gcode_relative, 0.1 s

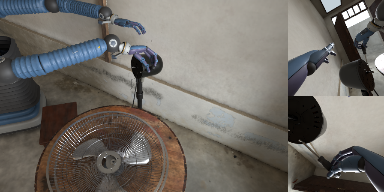R 1069 -693 945, 47 -59 -66, 87 45 22, 22, tips 14 23 145, 23 60 143, 6 61 143, -11 60 137. L 1035 -393 939, 25 -64 -72, -71 39 -59, 0, tips 62 -120 84, 33 -128 136, -18 -139 134, -20 -125 135. Camera 765 -1476 1616, 23 65 -73, 96 -29 5

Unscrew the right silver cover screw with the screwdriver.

T1 G91 G1 X2.4 Y0.2 Z0.0 A-0.1 B1.3 C0.1 S7.0
T2 G91 G1 X0.1 Y0.2 Z0.0 A0.0 B0.0 C0.0 S0.3
